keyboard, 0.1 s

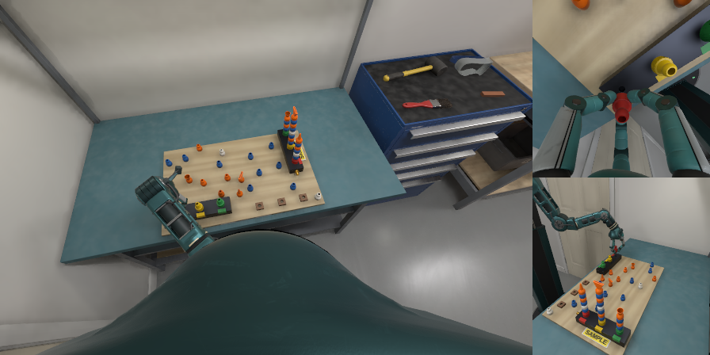R -330 746 323, 0 100 0, 56 0 -83, 21, tips 0 -17 152, 16 10 152, -17 10 152. Base. Camera 839, 0 86 51, 100 0 0

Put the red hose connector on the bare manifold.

> f4 x15
